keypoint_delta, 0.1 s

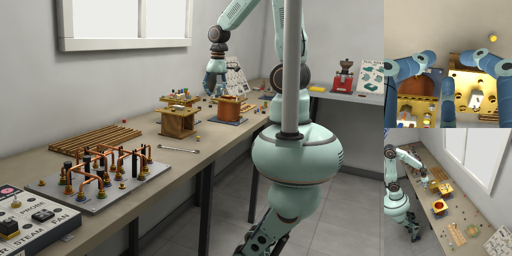R 116 267 1480, 1 100 -1, -78 0 -63, 34, tips 0 -25 147, 22 12 146, -22 13 147. Base. Camera 1306, 1 28 96, 100 -5 0

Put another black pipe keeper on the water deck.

R504500507497500496504500502t500499500i500500500m500500500 B500500500
